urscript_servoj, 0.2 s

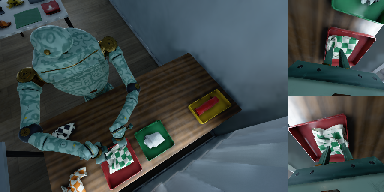R joints 96 20 -97 69 -115 78 118, 636 -84 95, 19 18 -97, -98 0 -19, 36. L joints 74 7 -55 70 86 -110 -7, 624 23 109, 21 -18 -96, 98 1 21, 19. Torso joints 256. Base. Camera 763 118 1005, -37 21 -91, 50 87 0
servoj([1.6813, 0.3433, -1.6880, 1.2100, -2.0108, 1.3553, 2.0552]) # right
rq_move(172) # right
servoj([1.2960, 0.1231, -0.9628, 1.2162, 1.4958, -1.9174, -0.1163]) # left
rq_move(210) # left
set_torso([0.256])
set_base([0.000, 0.000, 0.0000])

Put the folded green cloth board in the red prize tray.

servoj([1.6453, 0.2903, -1.6851, 1.0713, -1.9781, 1.3454, 1.9667]) # right
servoj([1.2960, 0.1227, -0.9626, 1.2153, 1.4954, -1.9167, -0.1174]) # left
set_base([0.000, 0.000, 0.0001])
